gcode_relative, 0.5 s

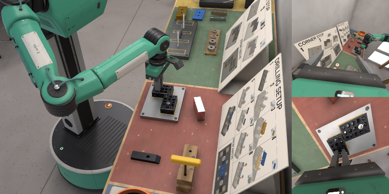R 523 -45 54, -1 1 -100, 16 -99 -1, 12. L 467 435 332, 66 -68 -33, -71 -70 2, 110. Base. Camera 1074 -786 886, -46 55 -69, 80 59 -7

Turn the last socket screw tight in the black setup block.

T1 G91 G1 X-1.2 Y0.5 Z0.8 A-0.2 B0.2 C-59.5 S0.1
